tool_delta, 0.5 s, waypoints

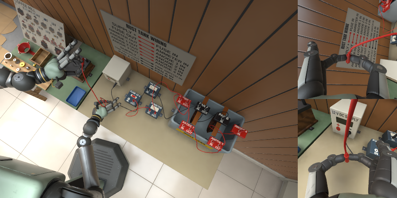R -280 1115 297, 22 52 83, 97 -20 -13, 5, tips 0 -14 128, 23 78 145, 0 9 130, -23 82 143. L -281 679 350, 89 15 43, -2 96 -28, 5, tips 0 15 129, 23 -84 143, 0 -8 131, -23 -87 141. Base. Camera 1969, -1 96 27, 100 1 0

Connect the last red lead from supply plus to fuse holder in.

R506484511501491458495t500511493i500499500m500482489r500497501 L457574508496498474495t500494497i500495497m500510494r500500500 B500500500
